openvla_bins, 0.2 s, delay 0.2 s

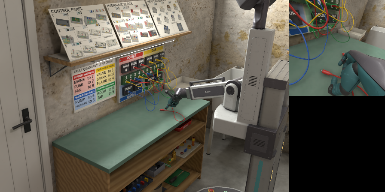R 174 89 2474, -50 75 44, 30 -32 90, 20, tips 17 21 105, 17 75 105, 6 36 87, -8 31 78, -18 32 70. Base. Camera 1027, 2 -93 -37

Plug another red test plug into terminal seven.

123 132 132 129 126 128 46 128 131 127 128 125 128 128 128 128 128 128 128 128 128 128 128 128 128
